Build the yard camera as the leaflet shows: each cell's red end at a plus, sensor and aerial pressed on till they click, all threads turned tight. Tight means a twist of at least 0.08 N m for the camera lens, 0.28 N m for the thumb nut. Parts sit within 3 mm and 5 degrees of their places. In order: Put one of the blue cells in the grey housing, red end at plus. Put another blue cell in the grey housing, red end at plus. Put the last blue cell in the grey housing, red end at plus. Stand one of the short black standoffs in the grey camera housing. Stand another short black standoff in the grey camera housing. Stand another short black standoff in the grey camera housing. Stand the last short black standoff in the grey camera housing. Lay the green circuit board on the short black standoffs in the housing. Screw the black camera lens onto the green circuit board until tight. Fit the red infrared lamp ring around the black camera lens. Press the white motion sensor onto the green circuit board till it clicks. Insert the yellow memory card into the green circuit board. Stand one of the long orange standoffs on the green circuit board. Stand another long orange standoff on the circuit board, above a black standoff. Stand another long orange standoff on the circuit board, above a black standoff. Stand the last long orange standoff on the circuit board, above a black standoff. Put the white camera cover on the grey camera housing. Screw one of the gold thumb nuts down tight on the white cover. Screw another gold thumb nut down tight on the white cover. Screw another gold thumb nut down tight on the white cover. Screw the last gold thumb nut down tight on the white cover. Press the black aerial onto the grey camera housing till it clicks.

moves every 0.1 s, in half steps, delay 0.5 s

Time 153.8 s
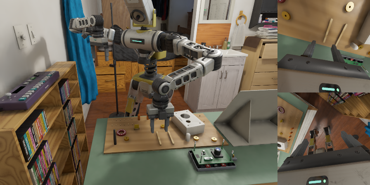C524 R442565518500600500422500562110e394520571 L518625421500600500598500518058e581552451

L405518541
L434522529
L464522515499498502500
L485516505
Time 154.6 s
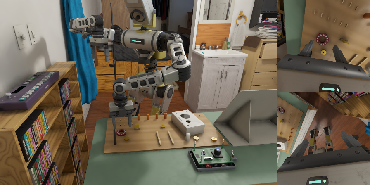C524 R442565518500600500422500562110e394520571 L480632437501600500597499522065e550560446

hold
L501508498
L503518499
L503526499
L500528500
L499526502
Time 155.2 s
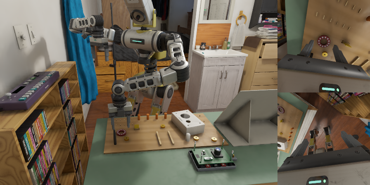C524 R442565518500600500422500562110e394520571 L478633438500600500597500523065e548562446

L500520500
L500512500
hold
hold
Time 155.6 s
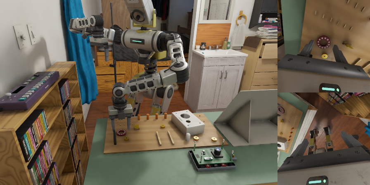C524 R442565518500600500422500562110e394520571 L479638438500600500597500523065e548564447

L500500500500500500477
hold
hold
hold
